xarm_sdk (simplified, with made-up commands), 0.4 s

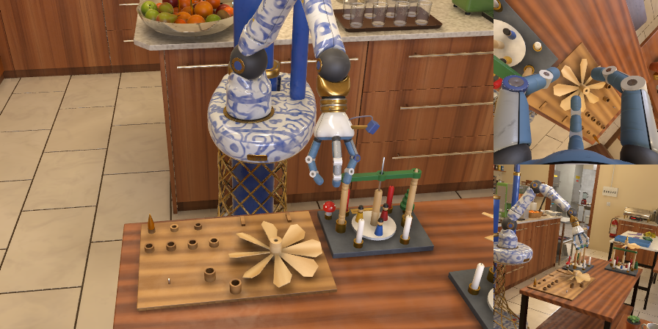R 566 231 211, 47 6 -88, 50 -84 21, 51, tips 0 -34 147, 29 17 146, -29 17 147. Base. Camera 1608 121 901, -84 -7 -53, -8 100 0
arm.set_servo_cartesian([566.3, 231.0, 210.9, 166.6, -24.8, 36.5])
arm.set_gripper_position(307)
arm.move_thumb(0.0, -34.1, 146.7)
arm.move_index(28.9, 16.6, 146.4)
arm.move_middle(-28.9, 17.1, 146.8)
base.move(0.0, 0.0, 0.0)

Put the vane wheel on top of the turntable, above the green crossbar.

arm.set_servo_cartesian([577.8, 201.1, 187.1, 174.9, -26.8, 17.3])
arm.set_gripper_position(310)
arm.move_thumb(0.0, -34.4, 146.5)
arm.move_index(29.1, 16.7, 146.4)
arm.move_middle(-29.0, 16.9, 146.7)
base.move(0.0, 0.1, 0.0)
